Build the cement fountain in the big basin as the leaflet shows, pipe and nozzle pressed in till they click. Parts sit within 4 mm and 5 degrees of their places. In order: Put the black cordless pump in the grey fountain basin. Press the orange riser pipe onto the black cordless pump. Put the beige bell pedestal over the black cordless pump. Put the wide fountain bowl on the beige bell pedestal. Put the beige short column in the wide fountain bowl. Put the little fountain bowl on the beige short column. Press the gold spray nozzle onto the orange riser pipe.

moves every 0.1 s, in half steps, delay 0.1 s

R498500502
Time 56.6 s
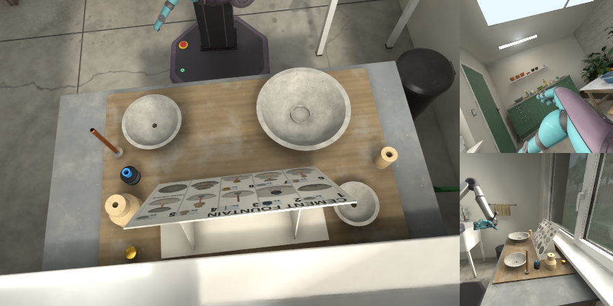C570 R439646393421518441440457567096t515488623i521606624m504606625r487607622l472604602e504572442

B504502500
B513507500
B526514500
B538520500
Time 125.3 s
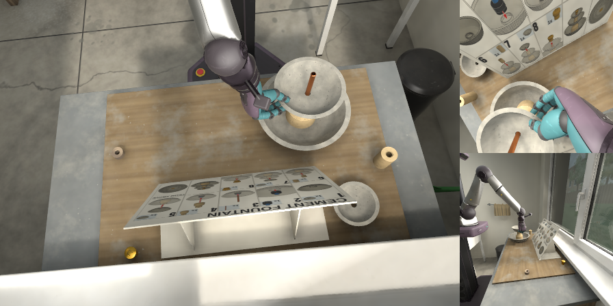C570 R520678344579554531458583462005t515538624i522558625m503558626r488551620l473554610e467564398

hold
hold
hold
R498500502498500500500t501517494i499491497m501492497r500499500
Rt500499500i500499500m500499500r500500501
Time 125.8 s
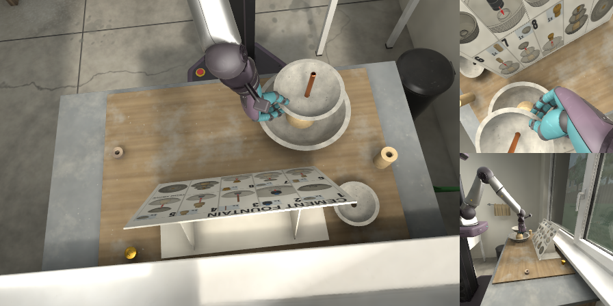C570 R520679344579554531458583462005t515538624i522558625m503558626r488551620l473554610e467564397

Rt500498500i500502500m500502500r500502500l500502500
Rt500496500i500504500m500505500r500504500l500505500
Rt500493500i500509500m500509500r500513500l500513500
Rt500492500i500508500r500511500l500509500
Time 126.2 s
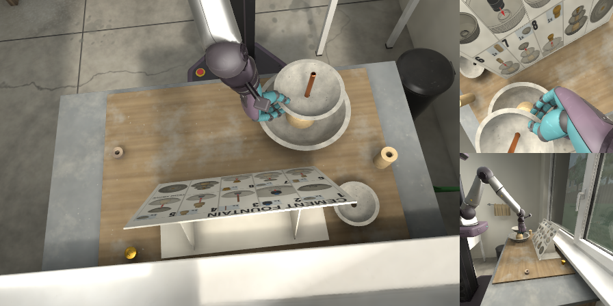C570 R520679344578554530458582462012t516534624i522561625m503560626r488553621l473557609e467564398

Ri500503500m501504500r500509501l501507500
Rt500498500r500505501l500504500
R496494501t500499500i499499500m501501500r500504501l500504500
R489486498r500503500
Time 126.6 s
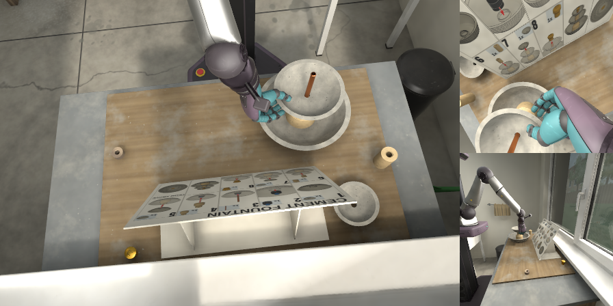C570 R520679344579554530458582462024t515527624i522566625m504566626r487565622l473567610e467564398

R480472491e486494512
R469460483i500501500e484492517
R465456481
R469462485
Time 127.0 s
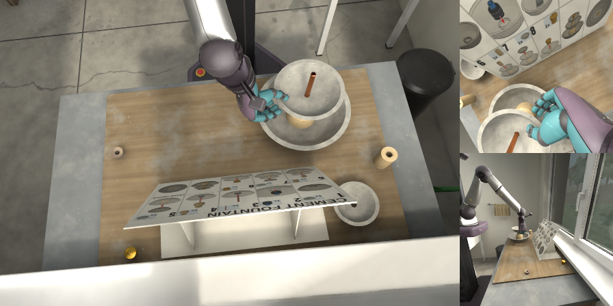C570 R516674342579554530458582462025t516527624i521566625m504567626r487567621l473569610e465562400

R480474491
R489486496
hold
hold
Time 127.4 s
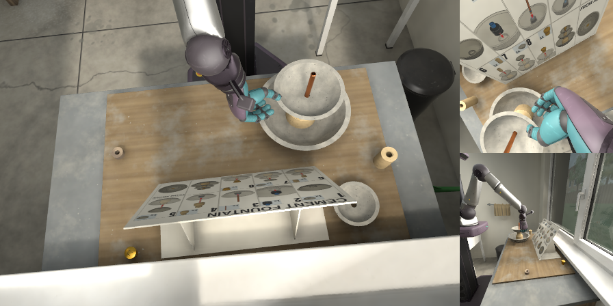C570 R512670340579554530458582462025t515527624i521567625m504567626r487567621l473569610e464561402

hold
R505496491496498501500t500494500i500506500m500506500r500507500l500507500
R508490476492496503500t500483500i500516500m500515500r500512500l500515500
R520484450485490506500m500515500r500512500
R529478430478484512500m500511500r500511500
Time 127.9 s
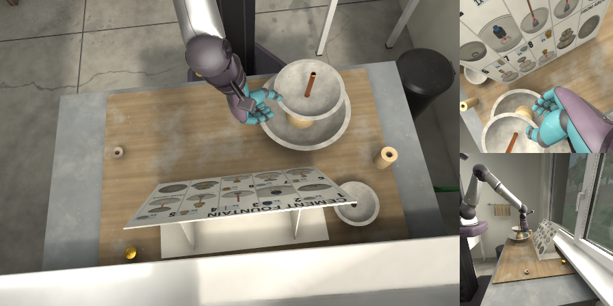C570 R513669337577556530458581459044t515517625i521577625m504576626r487575622l473579610e466562401

R544480422470480515500i500504500l500504499
R555486426466478516500
R567494437466478516500
R575502450466478516500l500501500
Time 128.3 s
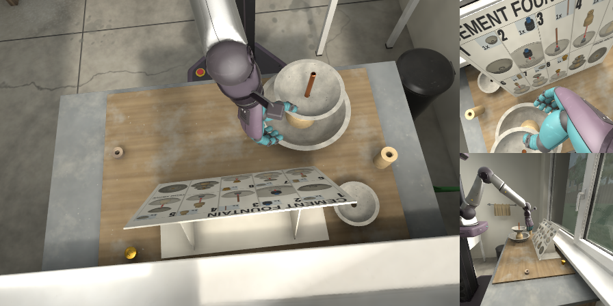C570 R521667323568567528458568440058t515510624i521583625m504583626r487583622l473585609e474564396

R586514466464478518500
R596524479464478518500
R604534493464478516500
R610540505466478516500
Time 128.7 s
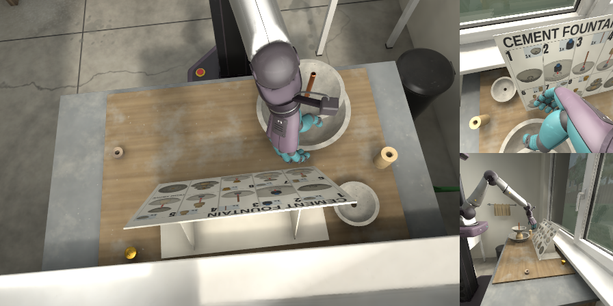C570 R537670316557579521462548421059t515510624i521583625m504583626r487584622l473586609e487565393

R613544512466478516500
R616546516464478516500
R616548516464478516500
R616548516466478516500
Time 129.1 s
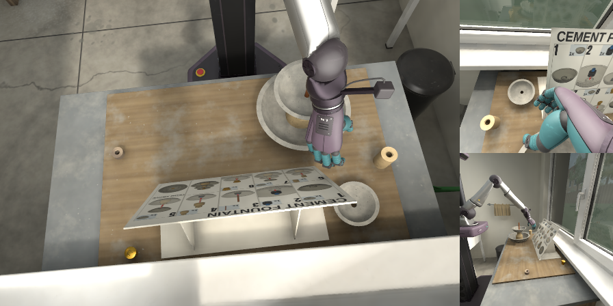C570 R557679317546588511470527408059t515510624i521583625m504583626r487584622l473586609e511567395

R610544515468480515500
R599540512470482513500
R577528510475486510500
R550518508483490507500
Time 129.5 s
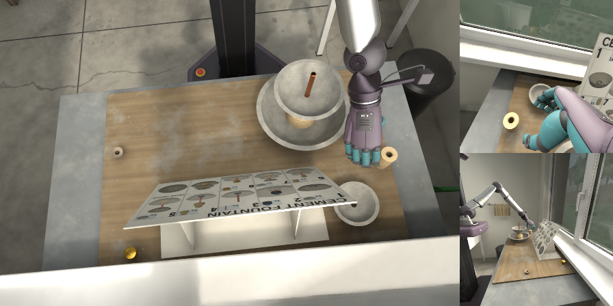C570 R576688319537593499481506402059t515510624i521583625m504583626r487584622l473586609e538576404

R523508504490496504500
R507504503
R500500502498500500500
hold
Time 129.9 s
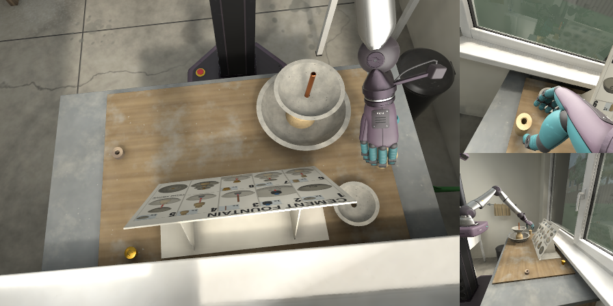C570 R581690319535593495484500401059t515510624i521583625m504583626r487584622l473586609e544579408

R498498502
hold
R500506500
R502516500
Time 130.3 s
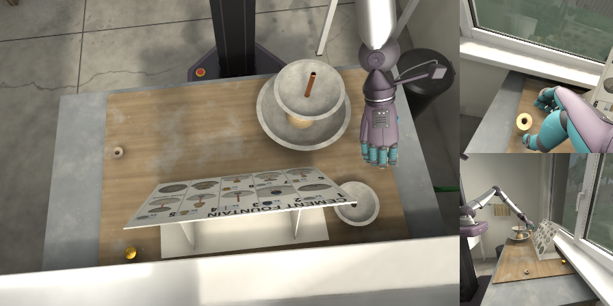C570 R581690319535593494484500401059t515510624i521583625m504583626r487584622l473586609e544579408

R510534498
R515546495
R516550497
R514544498t500506500i500495500m500495500r500495500l500495500
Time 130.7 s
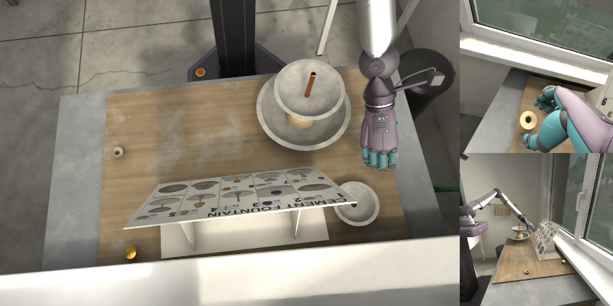C570 R584698318535593495484500401059t515510624i521583625m504583626r487584622l473586609e548586406

R510532500
R508522501i500495500m500494500r500495500l500495500
Rt499504500i500495500m500494500r500495500l500495500
R500504502t499504500i500495500m500494500r500495500l500495500
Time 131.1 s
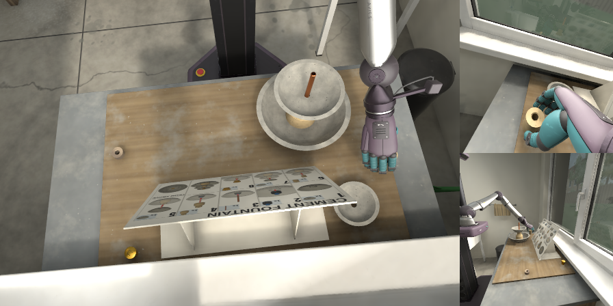C570 R586703318535593495484500401047t515516624i521578625m504577626r487578622l473580609e551590406

Ri500495500m500494500r500495500l500495500
Rt500504500i500495500m500494500r500495500l500495500
Rt500504500i500495500m500494500r500495500l500495500
Rt500504500i500495500m500499499r500495500l500495500
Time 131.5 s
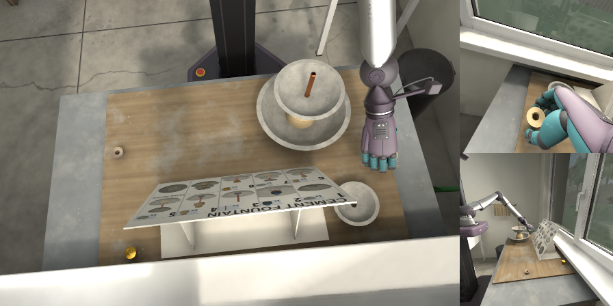C570 R586703318535593494484500401036t515520624i521571625m504571626r487571622l472573609e551591406

Rt500499500i500495500m500501499r500495500l500495500
Rt500503500i500498500m500497499r500494500l500494500
Rt501510498i500495499m500494499
Rt501512498
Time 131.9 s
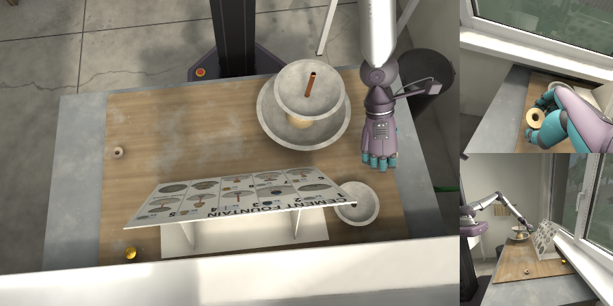C570 R586703318535593494484500401034t515520625i521569626m504570625r487565622l472566609e551591406

Rt501513497i500494498
Rt501513497
hold
R498496500m500495499
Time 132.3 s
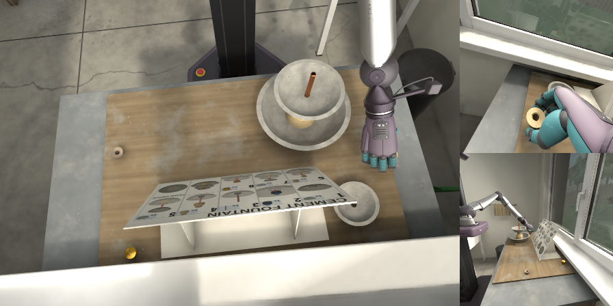C570 R586703318535593494484500401033t515522624i521570625m504570626r487564622l472566609e551591406

R498484500
R498470502
R494448503
R491432506500498500500
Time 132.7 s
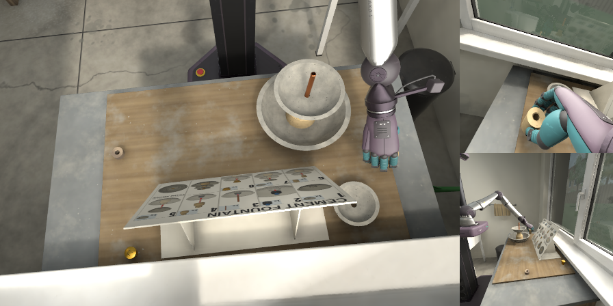C570 R586699318535593494484500401033t515522624i521570625m504570626r487564622l472566609e549587407

R482416513500492500500i499493499m501493498
R473408521500488500500t500514497i499492498
R458398527500482500500t500516497i499491498
R451394534500478500500t500517496i500490497m500492497
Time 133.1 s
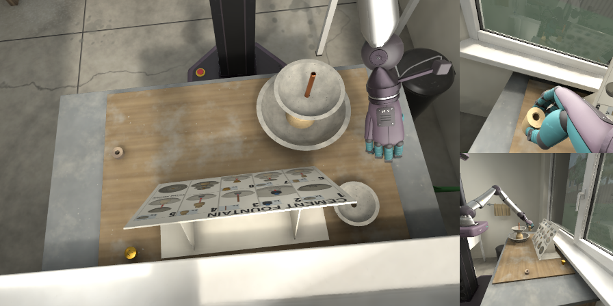C570 R582683321535593497491500400033t515522624i521570625m504570626r487564622l472566609e538573408

R445390537500476500500t501517496
R445390537500476500500i500491498e350418502
R445390537500474500500
R445390537500474500500
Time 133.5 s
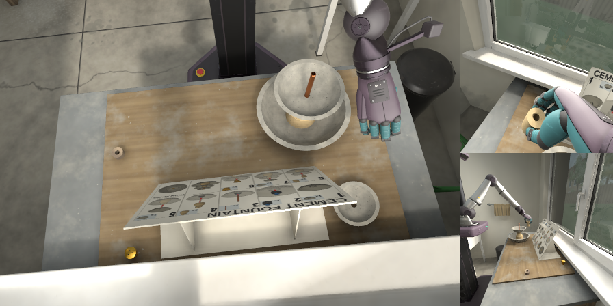C570 R572664327535594502505500400032t515522624i521569625m504570626r487564622l472566609e513557409

R440392540500474500500
R436398545500474500500e360464535
R425414552500472500500e374472549
R414434560502470500500e388478558
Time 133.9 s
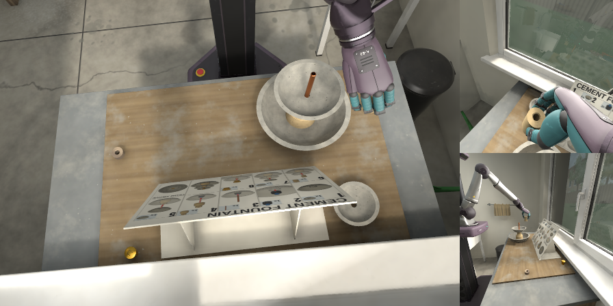C570 R560646335534594507521499402032t515522624i521569625m504570626r487564622l472566609e487550415

R405460566502472500500e396484561
R402478568502474500500e407490562
R404494568502476500500e412498555
R414502560502478498500e416506544
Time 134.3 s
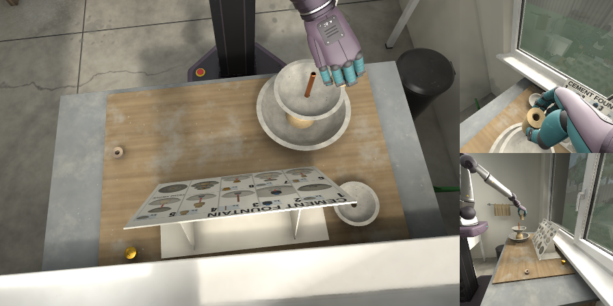C570 R543641347532594512537500407032t515522624i521569625m504570626r487564622l472566609e470547427

R440512542502484498500
R467518523
R489516510
hold
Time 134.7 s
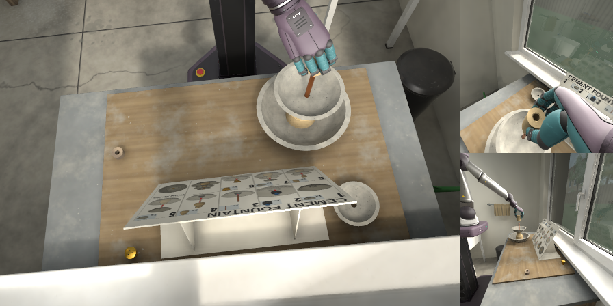C570 R535644353532594515543500410032t515522624i521569625m504570626r487564622l472566609e462549429

hold
R498498502
hold
R498500502
R500506500496500503500
R500514500492498503500
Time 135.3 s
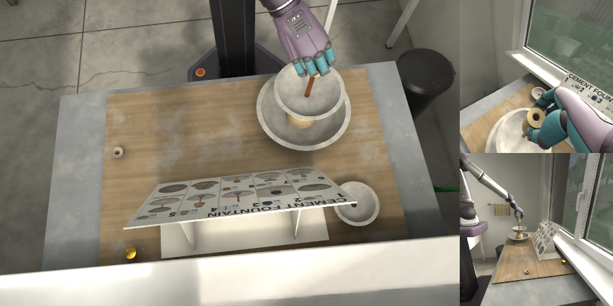C570 R536645353531594515543500410032t515522624i521569625m504570626r487564622l472566609e462549428

R500520500492500503500
R498522502496500503500
R498524502
R498530502
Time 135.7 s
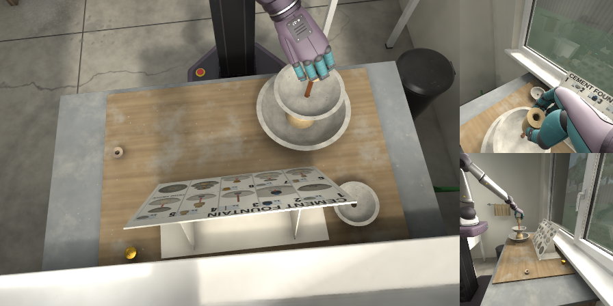C570 R536649352529595512544498410032t515522624i521569625m504570626r487564622l472566609e462549426

R498542502
R498556502
R498566502
R500568502
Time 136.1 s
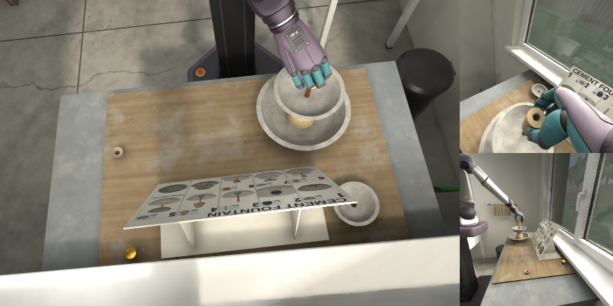C570 R536659352529595512544498410032t515522624i521569625m504570626r487564622l472566609e461553418

R499564504
R499558504
R498542502
R498528502
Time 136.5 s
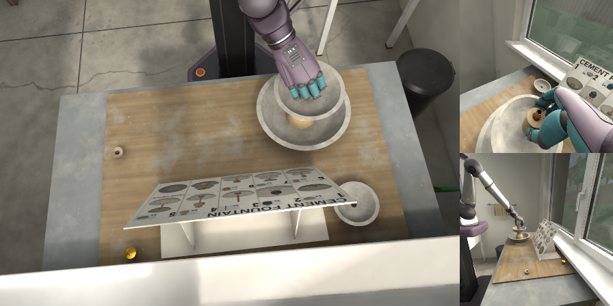C570 R536670352530595512544498410032t515522624i521569625m504570626r487564622l472566609e461557409

R498512502
hold
R498500502
hold
hold
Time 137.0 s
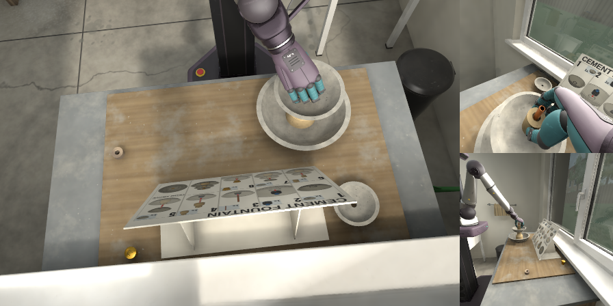C570 R536672352529595512544498410033t515522624i521569625m504570626r487564622l472566609e461558408

Rt501508499i500495499m500495499
Rt499500500i500499500m500499500
Rt500498500i500502500m500502500r500502500l500502500
Rt500496500i500504500m500504500r500505500l500505500
Rt500492500i500509500m500510500r500510500l500513500
Ri500509500r500511500l500513500
Rt500496500i500506500r500511500
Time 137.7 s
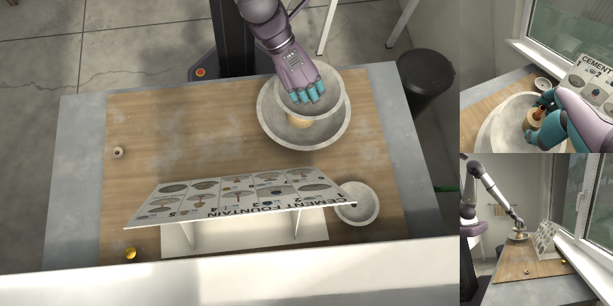C570 R536672352529595512544498410049t515514624i521578625m504578626r487573622l472577609e461558408

Ri500502500m500501499l500505500
Rt500501500
hold
R498494500t500498500i500502500m500503500r500503500l500503500
R494486501r500503500
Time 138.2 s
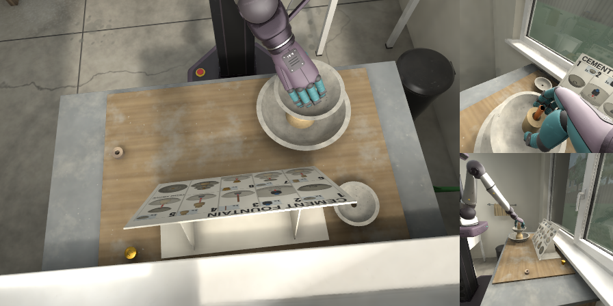C570 R536672352529595512544498410051t515514624i521580625m504579625r487579622l472582609e461558408

R489472498t500496500i500503500m500504500r500504500l500504500
R486458498
R485454496
R488460498
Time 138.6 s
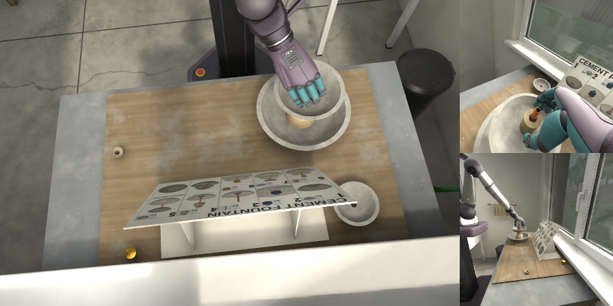C570 R534666352529595512544498410058t515510624i521583625m504584625r487583622l472586609e459556413

R491474497
hold
hold
hold
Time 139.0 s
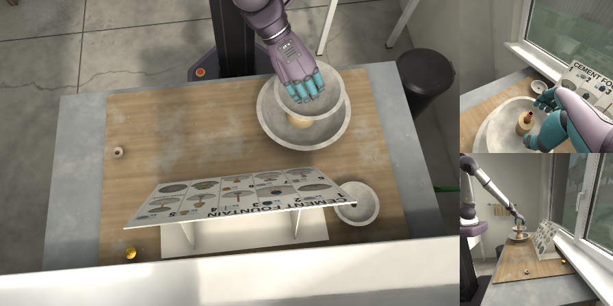C570 R533662351529595512544498410058t515510624i521583625m504584625r487584622l472586609e459555416

R494494491492496503500t500507500i500494500m500494500r500494500l501494500
R491492479485490508500t500513500i500488500m500488500r500488500l501488500
R488490465478482514500t500513500i500488500m500488500r500488500
R489490459475478518500t500511500i500488500m500488500r500488500l500490500
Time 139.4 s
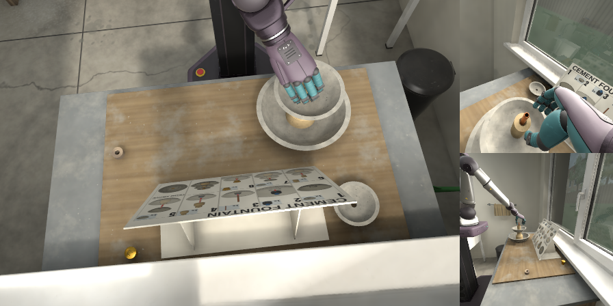C570 R531661347525597507549494413038t515520624i521573626m504574625r487574622l473576609e459555415

R493490459471474521500t500509500i500495500m500493500r500495500l500491500
R502494461471474523500t500502500i500494500m500495500r500495500l500496500
R511496466472474525500t500503500m500496500r500497500l500496500
R518500471474474526500i500498500m500499500r500497500
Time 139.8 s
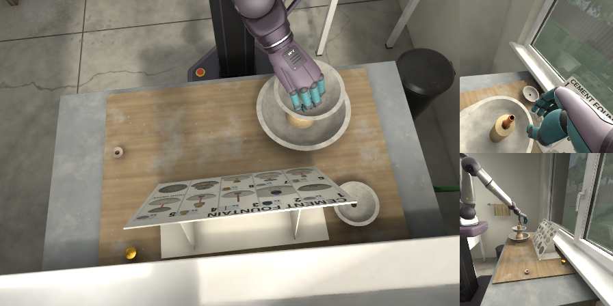C570 R531661339511599492563487424024t515527624i521565626m504566625r487567622l473569609e462555413

R526502476474472528500t501508498i499496498m500498499
R531504481476472530500t500503500i500498500m500499500
R536504482478472530500t501507498i500496499m500498499
R538506484480472529500t500499500i500501500m500501500
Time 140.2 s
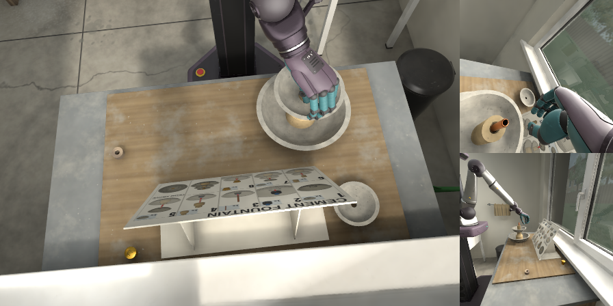C570 R536662334496598478578490438016t515532624i521562625m504564625r487565622l473567610e474553411

R540508485485472531500t500497501i500502501m500500501
R541510487487472532500i500503501
R542510487489472532500
R541512487489472534500
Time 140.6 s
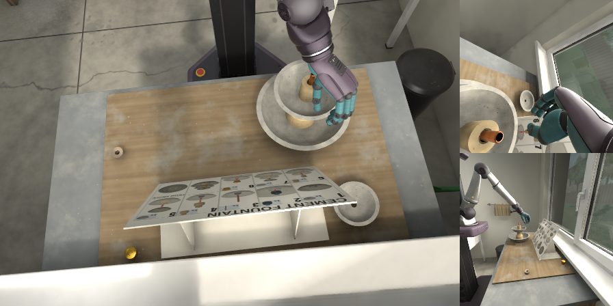C570 R543663331481593468589502454020t515529625i521564626m504564626r487565622l473567610e488553409

R539512488493470533500
R536512486495470533500
R532514485497468533500
R530516485499468533500
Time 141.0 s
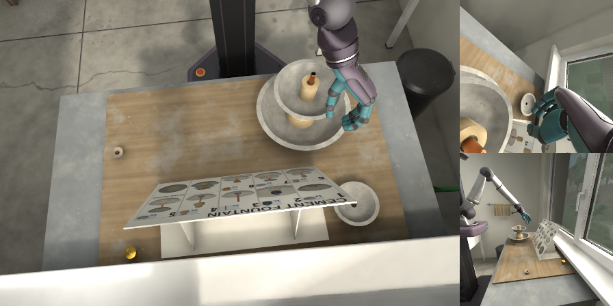C570 R549666327469586460594520471020t515529625i521564625m504564626r487565622l473567610e497556405

R528518487501468530500
R526518488503468530500
R524518488503466530500
R522520486505466530500
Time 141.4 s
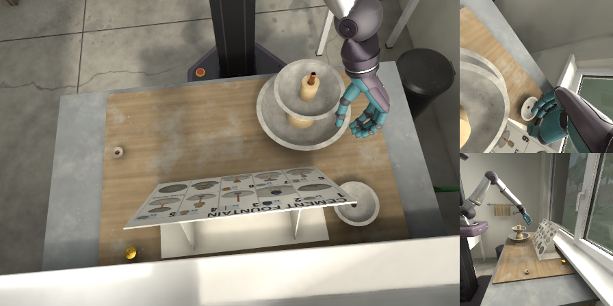C570 R554669324462580454592538491020t515529625i521564625m504564626r487565622l473567610e501561399

R518520487504466528500
R516522485506464527500
R514522488506464525500
R512524488506464525500
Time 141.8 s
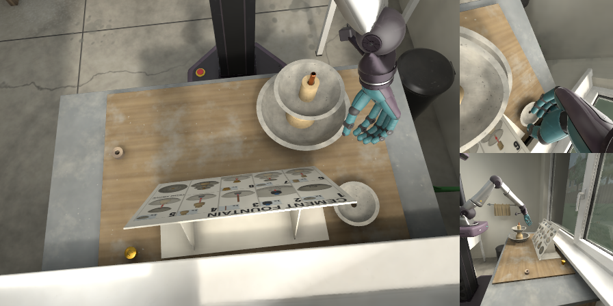C570 R558673321459575448583554512020t515529625i521564625m504564626r487565622l473567610e503568391

R510524488506464525500
R510524488508462525500
R510526488508462523500
R508528489505462521500
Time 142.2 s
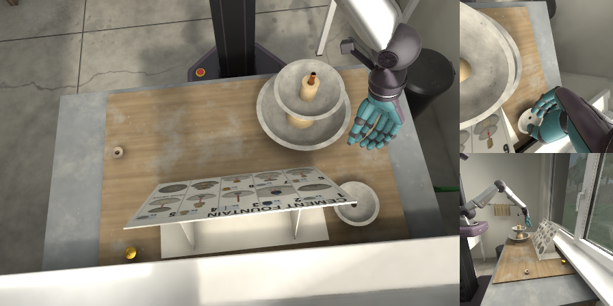C570 R560678319461571441568565533020t515529625i521564625m504564626r487565622l473567610e506576385

R508528489505462521500
R506530489505460521500
R506530489507460521500
R507532491507460521500
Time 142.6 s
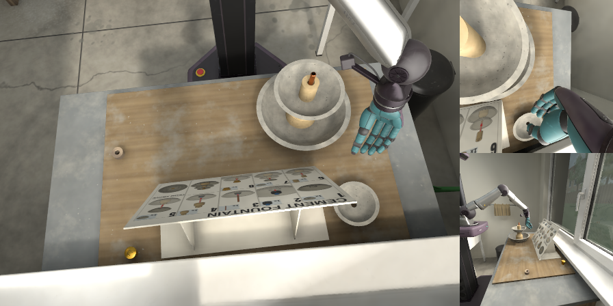C570 R562684316467568435548571551020t515529625i521564625m504564626r487565622l473567610e509583381

R507532491505460519500
R507534491505460519500
R505534491505460519500
R505534491505460519500
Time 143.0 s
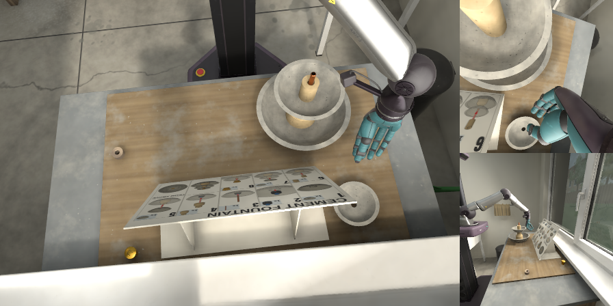C570 R564690314475567430525574563020t515529625i521564625m504564626r487565622l473567610e513590378

R507536491507460519500
R507534491507460519500
R505532491505464515500
R503524493504472512500
